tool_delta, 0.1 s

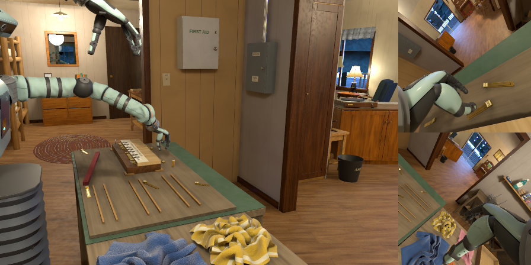R -194 -15 750, 0 100 0, 92 0 40, 81, tips 13 -10 103, 18 89 104, 3 90 105. L -168 421 1476, -2 100 0, -72 -1 -70, 14, tips 13 -21 104, 13 -58 105, 6 -37 62. Base. Camera 506, 0 23 97, 100 -1 0

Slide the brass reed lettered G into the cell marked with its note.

R500500500500500500500 L508480520502502516501t500500500i500501500m500500500 B500500500
